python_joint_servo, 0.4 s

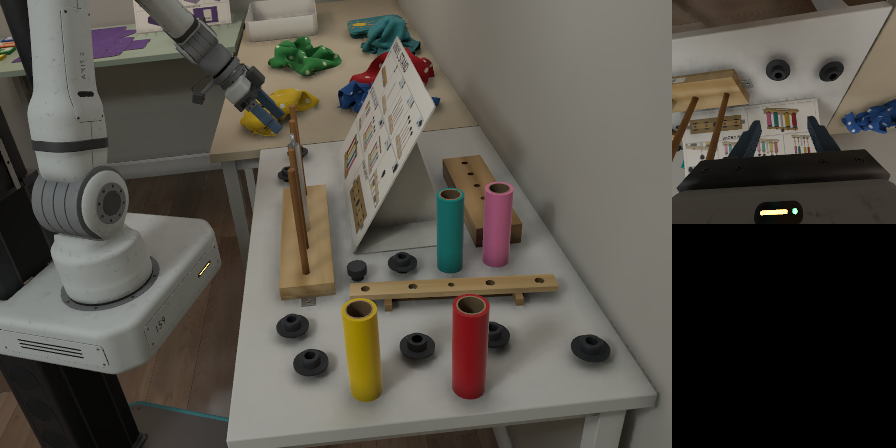R joints -86 11 126 -56 41 111, 212 437 143, 56 20 -80, -32 95 1, 66. Torso joints 416. Camera 734 -673 623, -30 80 -53, 95 29 -9
arm.servo_j([-1.502, 0.200, 2.203, -0.983, 0.717, 1.943])
arm.gripper.move(0.066)
torso.move(0.416)

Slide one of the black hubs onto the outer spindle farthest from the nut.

arm.servo_j([-1.502, 0.193, 2.199, -0.973, 0.723, 1.929])
torso.move(0.373)
